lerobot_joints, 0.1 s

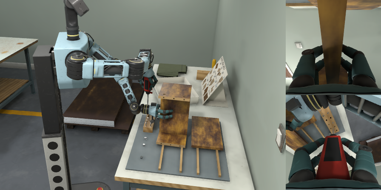R joints 84 1 -93 76 80 -78 -60, 480 97 283, 12 11 -99, -71 70 0, 35, tips 19 -26 129, 19 25 130, -19 25 130, -19 -25 130. L joints 51 3 -110 57 -56 -57 45, 588 -76 183, 92 -38 1, 38 92 0, 9, tips 19 12 130, 19 -13 131, -19 -12 131, -19 12 130. Torso joints 866. Base. Camera 147 -1537 1044, 16 88 -44, 98 -17 1
{"right_j1.pos": 84.3, "right_j2.pos": 1.0, "right_j3.pos": -92.5, "right_j4.pos": 75.5, "right_j5.pos": 80.0, "right_j6.pos": -78.0, "right_j7.pos": -59.8, "right_grip.pos": 31, "right_thumb_x.pos": 19.1, "right_thumb_y.pos": -26.4, "right_thumb_z.pos": 129.2, "right_index_x.pos": 18.6, "right_index_y.pos": 24.6, "right_index_z.pos": 129.6, "right_middle_x.pos": -18.6, "right_middle_y.pos": 25.0, "right_middle_z.pos": 130.1, "right_ring_x.pos": -18.6, "right_ring_y.pos": -24.8, "right_ring_z.pos": 129.7, "left_j1.pos": 50.6, "left_j2.pos": 2.8, "left_j3.pos": -109.7, "left_j4.pos": 56.6, "left_j5.pos": -56.1, "left_j6.pos": -57.4, "left_j7.pos": 44.6, "left_grip.pos": 8, "left_thumb_x.pos": 18.9, "left_thumb_y.pos": 12.1, "left_thumb_z.pos": 129.6, "left_index_x.pos": 18.6, "left_index_y.pos": -12.6, "left_index_z.pos": 130.6, "left_middle_x.pos": -18.6, "left_middle_y.pos": -12.5, "left_middle_z.pos": 130.6, "left_ring_x.pos": -18.6, "left_ring_y.pos": 12.3, "left_ring_z.pos": 130.5, "t1.pos": 865.8, "forward.pos": 0.0, "left.pos": 0.0, "turn_left.pos": 0.0}

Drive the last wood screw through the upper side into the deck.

{"right_j1.pos": 78.7, "right_j2.pos": 0.5, "right_j3.pos": -95.8, "right_j4.pos": 72.6, "right_j5.pos": 76.2, "right_j6.pos": -72.5, "right_j7.pos": -61.8, "right_grip.pos": 18, "right_thumb_x.pos": 19.0, "right_thumb_y.pos": 2.6, "right_thumb_z.pos": 118.1, "right_index_x.pos": 18.6, "right_index_y.pos": -21.4, "right_index_z.pos": 97.6, "right_middle_x.pos": -18.6, "right_middle_y.pos": -19.0, "right_middle_z.pos": 104.0, "right_ring_x.pos": -18.6, "right_ring_y.pos": 20.2, "right_ring_z.pos": 99.7, "left_j1.pos": 50.5, "left_j2.pos": 2.7, "left_j3.pos": -109.7, "left_j4.pos": 56.5, "left_j5.pos": -56.2, "left_j6.pos": -57.5, "left_j7.pos": 44.8, "left_grip.pos": 0, "left_thumb_x.pos": 19.2, "left_thumb_y.pos": -19.0, "left_thumb_z.pos": 110.6, "left_index_x.pos": 18.6, "left_index_y.pos": 32.3, "left_index_z.pos": 88.7, "left_middle_x.pos": -18.6, "left_middle_y.pos": 32.5, "left_middle_z.pos": 88.6, "left_ring_x.pos": -18.6, "left_ring_y.pos": -32.3, "left_ring_z.pos": 89.7, "t1.pos": 865.9, "forward.pos": -0.1, "left.pos": 0.2, "turn_left.pos": 0.0}
